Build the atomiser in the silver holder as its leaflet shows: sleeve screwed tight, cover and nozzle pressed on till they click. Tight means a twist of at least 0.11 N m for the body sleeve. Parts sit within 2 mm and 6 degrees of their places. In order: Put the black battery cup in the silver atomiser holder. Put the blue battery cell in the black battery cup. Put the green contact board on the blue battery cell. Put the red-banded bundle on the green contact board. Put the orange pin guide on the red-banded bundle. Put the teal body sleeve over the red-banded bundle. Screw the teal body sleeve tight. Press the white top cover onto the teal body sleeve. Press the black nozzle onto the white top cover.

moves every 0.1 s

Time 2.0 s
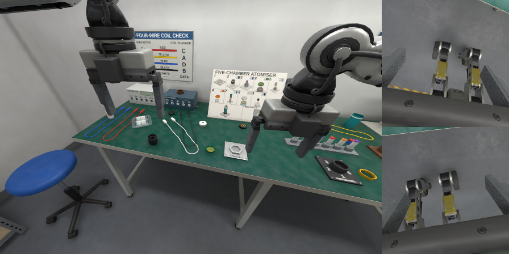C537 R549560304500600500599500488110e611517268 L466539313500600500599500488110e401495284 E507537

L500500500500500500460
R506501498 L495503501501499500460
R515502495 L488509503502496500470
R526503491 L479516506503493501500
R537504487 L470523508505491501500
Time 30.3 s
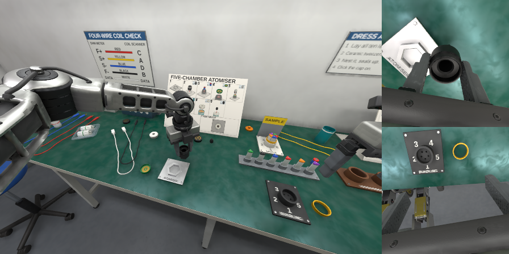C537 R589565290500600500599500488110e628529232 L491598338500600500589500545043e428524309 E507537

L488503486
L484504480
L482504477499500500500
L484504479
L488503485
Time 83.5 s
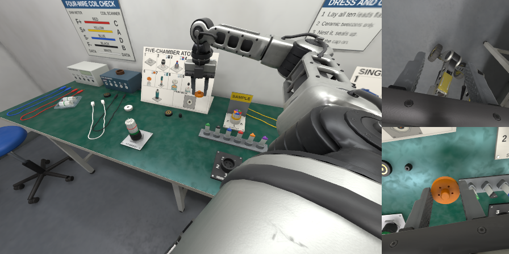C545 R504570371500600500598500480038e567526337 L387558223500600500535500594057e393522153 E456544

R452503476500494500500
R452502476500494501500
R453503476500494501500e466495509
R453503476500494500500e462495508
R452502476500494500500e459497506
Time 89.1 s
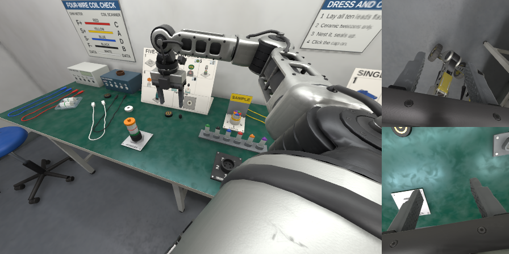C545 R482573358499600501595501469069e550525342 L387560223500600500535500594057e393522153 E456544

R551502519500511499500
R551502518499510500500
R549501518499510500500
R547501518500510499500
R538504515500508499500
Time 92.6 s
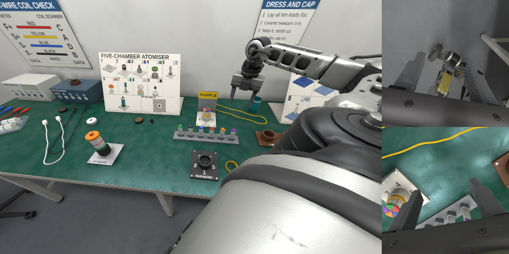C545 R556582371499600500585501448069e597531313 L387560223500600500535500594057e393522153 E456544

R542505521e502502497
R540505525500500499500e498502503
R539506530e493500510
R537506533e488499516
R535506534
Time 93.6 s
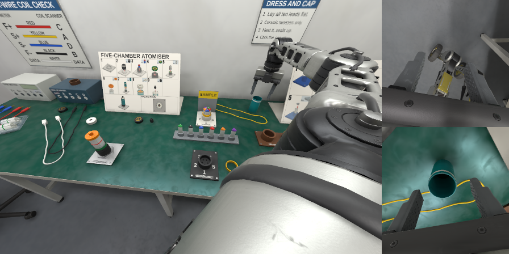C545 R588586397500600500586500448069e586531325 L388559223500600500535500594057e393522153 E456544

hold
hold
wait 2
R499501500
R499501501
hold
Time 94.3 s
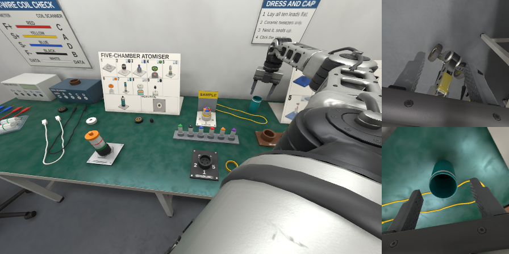C545 R587586397500600500585500448069e586531325 L387559223500600500535500594057e393522153 E456544

hold
hold
R498507500
R497514500
R498518500
R499520500
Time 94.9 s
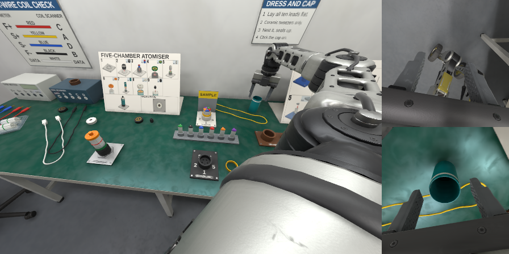C545 R586591397500600500585500448069e586531325 L388559223500600500535500594057e393522153 E456544

R500519500
R500515500
R500509500
hold
hold
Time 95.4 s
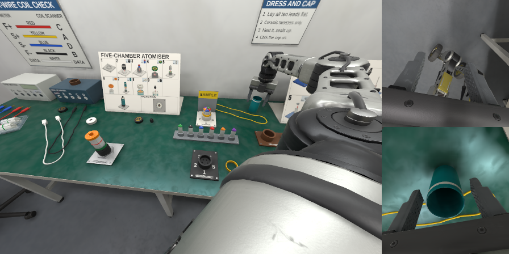C545 R586598397500600500585500448069e585532326 L388559223500600500535500594057e393522153 E456544

R501499500500500500467
hold
R500500500
hold
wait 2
R500490500500500500490
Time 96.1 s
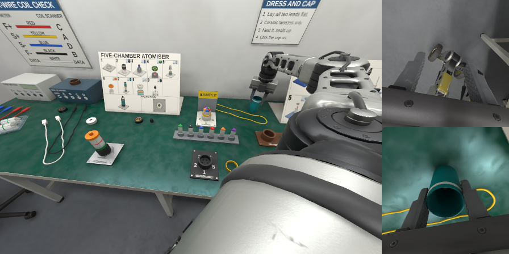C545 R586598397500600500585500448044e585532326 L388559223500600500535500594057e393522153 E456544

R500479500
R499467500
R497459499
R491460497500499500500
R483466493500498500500
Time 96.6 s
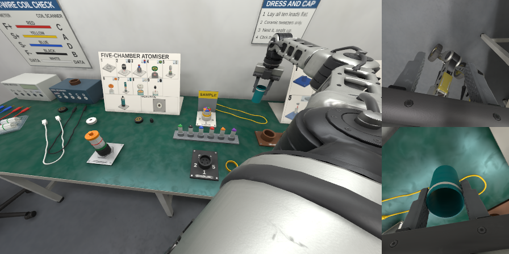C545 R584580396500600500586500449044e586530324 L387559223500600500535500594057e393522153 E456544

R472477489499496500500
R463486485499494500500
R456492483500493500500
R454494481500494500500
R453495480499494500500
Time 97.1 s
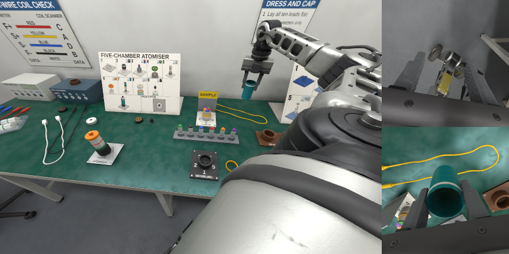C545 R564572388501600501591500458044e589530322 L388559223500600500535500594057e393522153 E456544

R452496481499493501500
R452496481499493501500
R453495481500493501500
R452495481500493500500
R453495481499493500500e485497512
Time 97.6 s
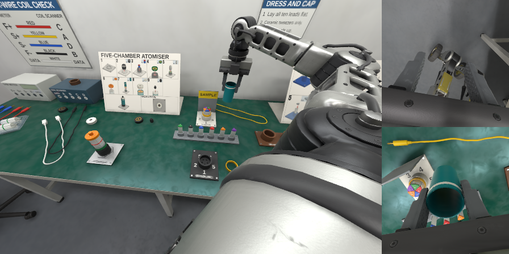C545 R538569378500600501595500470044e585530325 L387559223500600500535500594057e393522153 E456544

R453496481499493500500e483494513 Le501498499
R453496481500493501500e480495514
R453495481500493501500e478496514
R453495481500493500500e474494516
R453494482500493500500
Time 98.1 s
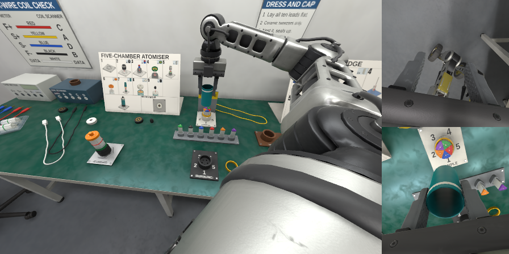C545 R512567367501600500599499483044e574527333 L388560223500600500535500594057e393523153 E456544

R453495481500493501500
R453496481500493501500
R453495481500493500500
R453494481499493500500
R453495481500493500500e460491509
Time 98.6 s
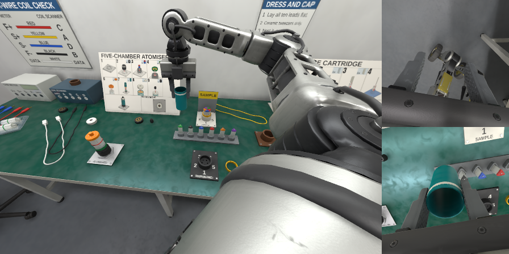C545 R486564356501600500600499496044e554524341 L388560223500600500535500594057e393523153 E456544

R453495481500493501500
R453495482500493501500
R455496482500494500500
R458496483500494500500
R468496487500495501500
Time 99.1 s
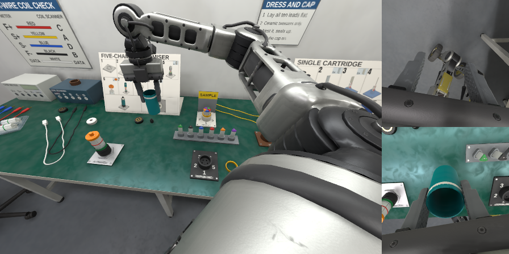C545 R463562347501600500600499508044e531521343 L388560223500600500535500594057e393523153 E456544

R479497491500497501500
R490499496
R497500499
hold
hold
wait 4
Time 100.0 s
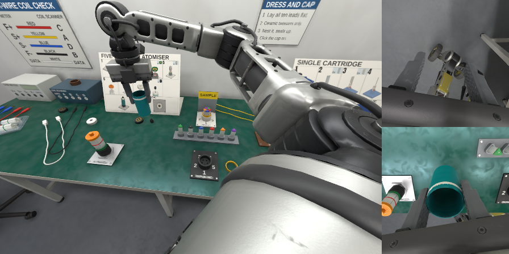C545 R455561344500600500599500512044e526521342 L387560223500600500535500594057e393523153 E456544

B500500505
B500500518
L500500499 B500500536
R499499499 B500500551
B500500558
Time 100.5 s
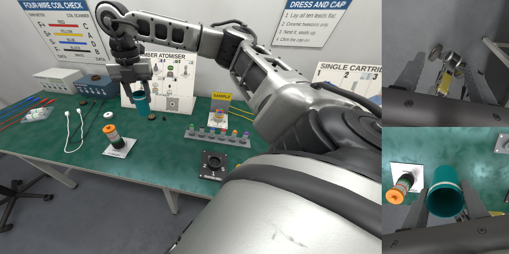C545 R455561344500600500599500512044e528521342 L388560222500600500535500594057e392523156 E456544

R499499499 L500500499 B500500557
B500500549
R500500500 L500500500 B500500535
R501500501 L500500501 B500500517
R502501501 L500500502
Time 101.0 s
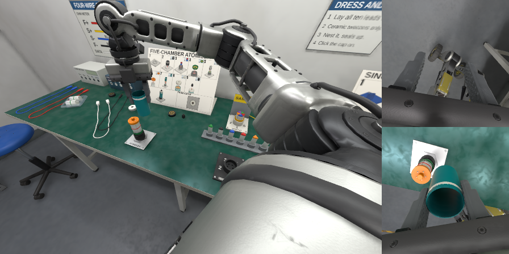C545 R455561344500600500599500512044e525520342 L388560222500600500535500594057e394523153 E456544

hold
hold
hold
R492502499
R484504499
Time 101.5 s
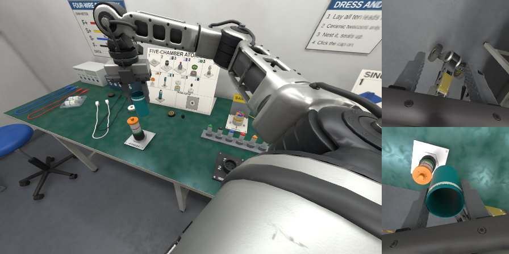C545 R453562343500600500599500512044e524521342 L387560223500600500535500594057e393523153 E456544

R477505498
R474505498
R477505498
R483504498
R491504499
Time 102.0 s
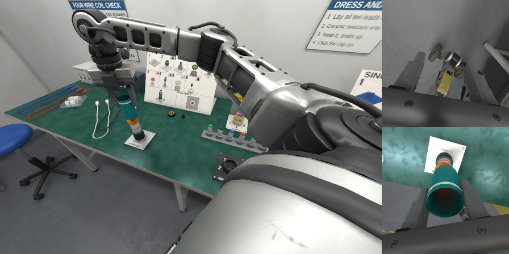C545 R442564342500600500599500512044e513521339 L387560223500600500535500594057e393523153 E456544

R497504500
R500504500
R501504500
hold
hold
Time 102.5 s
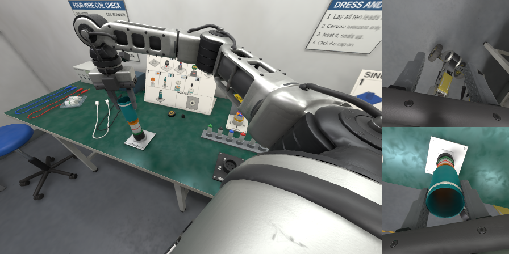C545 R441566342500600500599500512044e513522339 L387560223500600500535500594057e393523153 E456544

hold
R500501500
R500503500
R500505500
R500505501
R500505501
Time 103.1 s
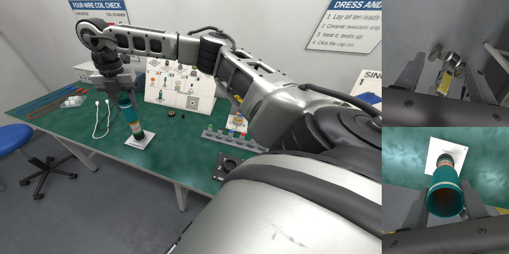C545 R441568343500600500599500512044e513523339 L387560223500600500535500594057e393523153 E456544

R500504500
R500504499
R500504500
R500504500
R500505500
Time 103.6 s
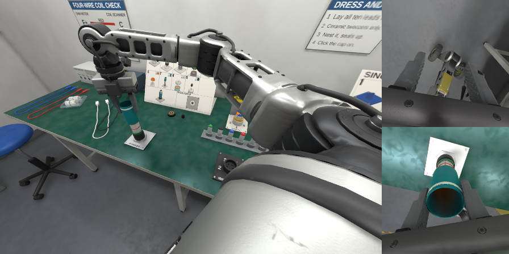C545 R441571342500600500599500512044e513524340 L387560223500600500535500594057e393523153 E456544

R500505500
R500505500
R500505500
R500505500
R500505500
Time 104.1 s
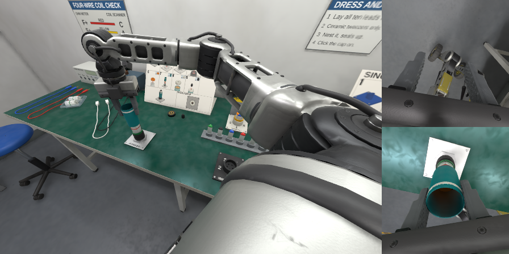C545 R441573342500600500599500512044e513525340 L387560223500600500535500594057e393523153 E456544

R500506500
R500506500
R500505500
R500505500
R500505500
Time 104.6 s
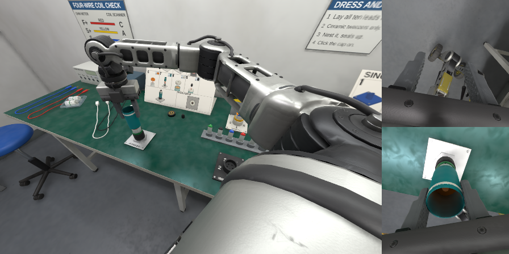C545 R441577343500600500599500512044e513527340 L387560223500600500535500594057e393523153 E456544

R500505500
R500505500
R500506500
R500506500
R500506500
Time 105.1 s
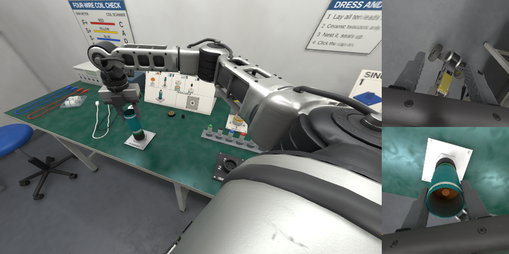C545 R441580343500600500599500512044e513528340 L387560223500600500535500594057e393523153 E456544

R500505500
R500505500
R500505500
R500505500
R500505500
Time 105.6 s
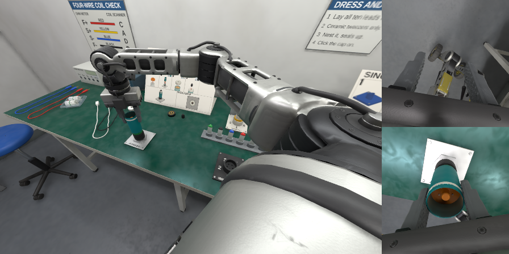C545 R441583343500600500599500512044e513530340 L387560223500600500535500594057e393523153 E456544

R500506500
R500506500
R500505500
R500505500
R500505500
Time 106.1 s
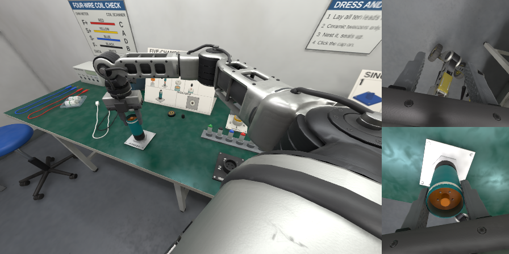C545 R441586343500600500599500512044e513531340 L387560223500600500535500594057e393523153 E456544

R500505500
R500505500
hold
hold
R500504500500511500500
R500503500500530500500
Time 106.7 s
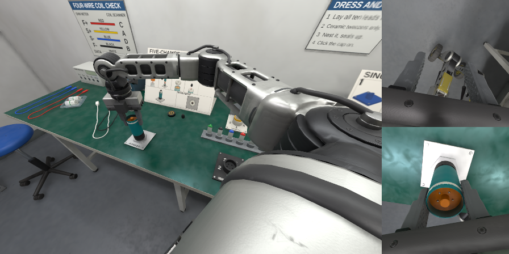C544 R441586343500600500600500505044e513532340 L387560223500600500535500594057e393523153 E456544

R500502500500542500500
R500502500500546500500
R500502500500548500500
R500501500500548500500
R500501500500547500500
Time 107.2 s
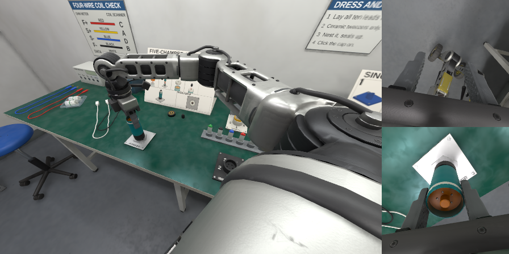C545 R441586343500600500563500422044e513532340 L387560223500600500535500594057e393523153 E456544

R500502500500547500500
R500502500500547500500
R500501500500547500500
R500501500500547500500
R500502500500547500500
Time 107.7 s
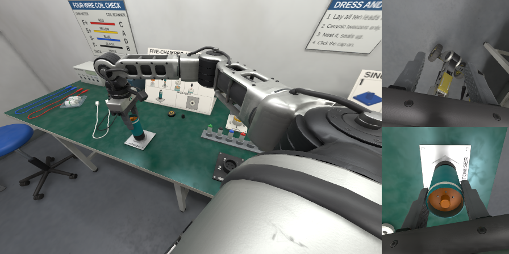C545 R441586343500600500479500402044e513533340 L387560223500600500535500594057e393523153 E456544

R500501500500547500500
R500501500500547500500
R500502500500547500500
R500501499500547500500
R500501500500546500500
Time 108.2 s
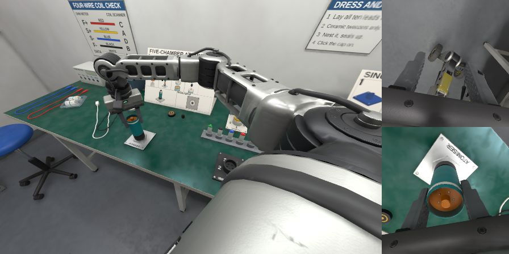C545 R441586343500600500410500456044e513533340 L387560223500600500535500594057e393523153 E456544

R500501500500546500500
R500502500500547500500
R500501500500547500500
R500501500500547500500
R500501500500547500500
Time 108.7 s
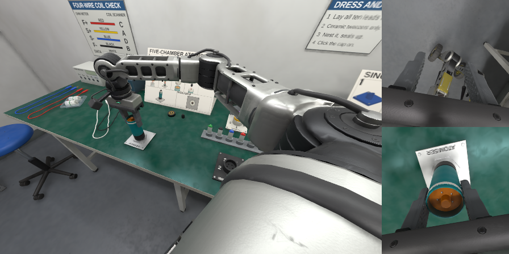C545 R441587343500600500409500542044e514534340 L387560223500600500535500594057e393523153 E456544

R499502499500547500500
R499501499500547500500
R500501500499547500500
R500502500499541501500
R500501500500523500500
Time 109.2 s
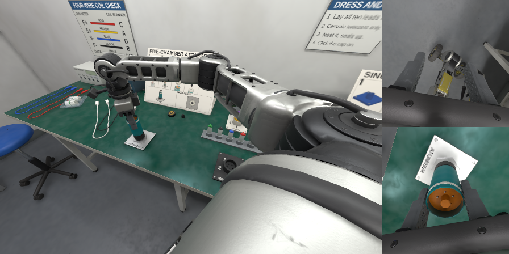C545 R441587343500600500468500595044e513535340 L387560223500600500535500594057e393523153 E456544

R499501499500507500500
hold
hold
R500500500500500500500
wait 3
R500500500500500500510
hold
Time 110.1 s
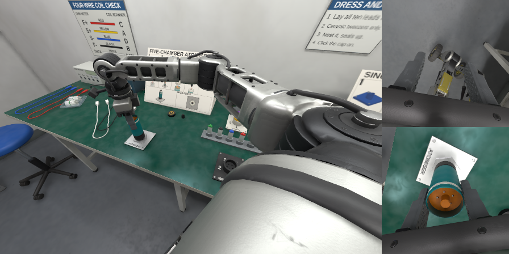C545 R441587343500600501470499596044e513535340 L387560223500600500535500594057e393523153 E456544

hold
hold
R500500500500496500500
R500501500499476500500
R500501500499456500500
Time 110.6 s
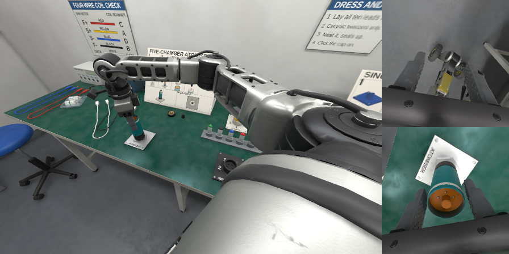C545 R441587343500600500456500590054e513535340 L387560223500600500535500594057e393523153 E456544

R500501500500448500500
R500500500500447500500
R500500500500446500500
R500500500500446500500
R500500500500446500500
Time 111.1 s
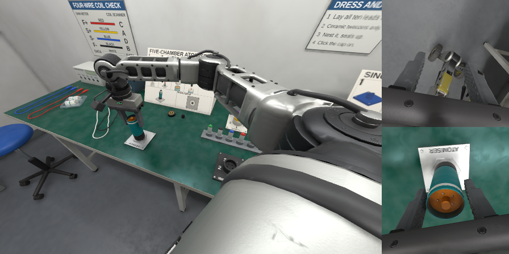C545 R441587343500600500401500510054e513535340 L387560223500600500535500594057e393523153 E456544

R500500500500446500500
R500500500500446500500
R500500500500447500500
R500500500500447500500
R500500500500446500500
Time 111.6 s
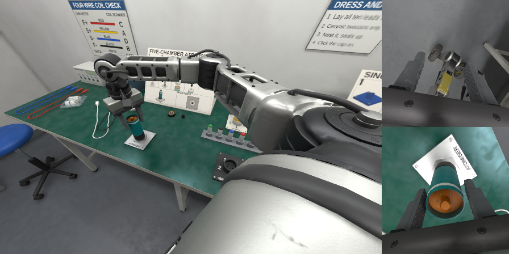C545 R441587343500600500431500427054e513534340 L387560223500600500535500594057e393523153 E456544

R500500500500446500500
R500500500500446500500
R500500500500446500500
R500500500500447500500
R500500500500447500500
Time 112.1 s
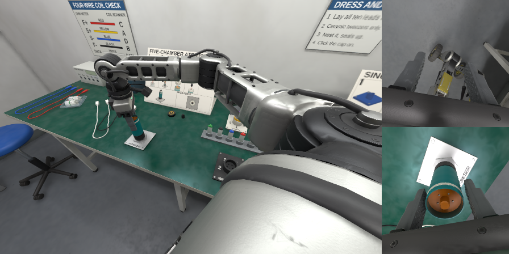C545 R441587343500600500536500407054e514534340 L387560223500600500535500594057e393523153 E456544

R500500500500446499500
R500500500500446499500
R499500500500446500500
R500500500500446500500
R500500500500447500500
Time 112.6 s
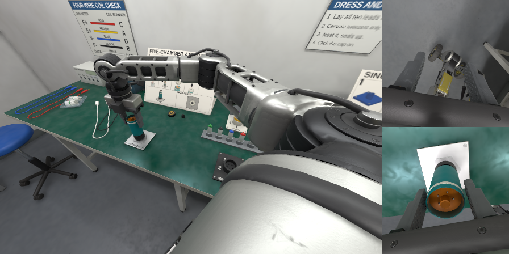C545 R441587343500600500599500483054e513534340 L387560223500600500535500594057e393523153 E456544

R500500500500447500500
R500500500500446500500
R500500500500446500500
R500500500500446499500
R500500500500446499500
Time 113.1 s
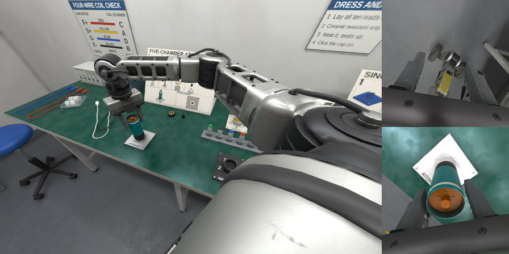C545 R441587343500600500566500575054e513533340 L387560223500600500535500594057e393523153 E456544

R500500500500450500500
R500500500500469500500
hold
hold
R500500501500500500482
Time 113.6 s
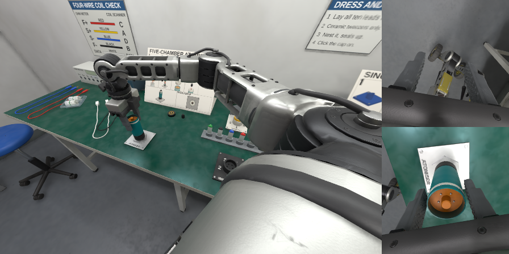C545 R441587342500600500524500597054e513533340 L387560223500600500535500594057e393523153 E456544

hold
R500500500
hold
R500500500500504500500
R500500500500523500500
